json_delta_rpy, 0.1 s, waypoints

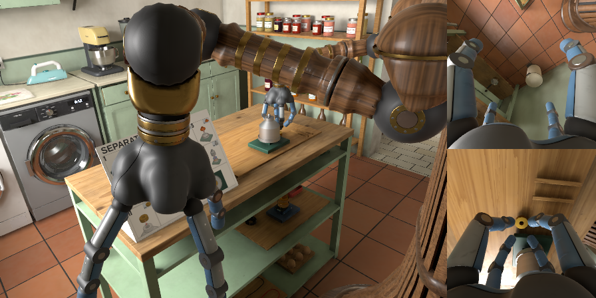R 571 -492 886, 0 0 -100, -48 88 0, 46, tips 0 -33 179, 33 0 179, 0 33 179, -32 0 179. L 374 636 1157, 13 7 -99, -30 -95 -10, 195, tips 0 110 179, 110 0 179, 0 -110 179, -110 0 179. Base. Camera 119 910 1491, 42 -79 -44, -89 -45 -6

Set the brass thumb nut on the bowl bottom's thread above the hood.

{"right": {"position": {"x": -1.8, "y": -0.6, "z": -22.7}, "rotation": {"roll": 0.0, "pitch": 0.0, "yaw": 0.1}, "thumb": {"thumb_x": 0.0, "thumb_y": 2.5, "thumb_z": 0.0}, "index": {"index_x": -2.8, "index_y": 0.0, "index_z": 0.1}, "middle": {"middle_x": 0.0, "middle_y": -2.9, "middle_z": 0.1}, "ring": {"ring_x": 2.8, "ring_y": 0.0, "ring_z": 0.1}}, "left": {"position": {"x": 0.0, "y": -0.1, "z": 0.1}, "rotation": {"roll": -0.1, "pitch": -0.1, "yaw": 0.0}}}
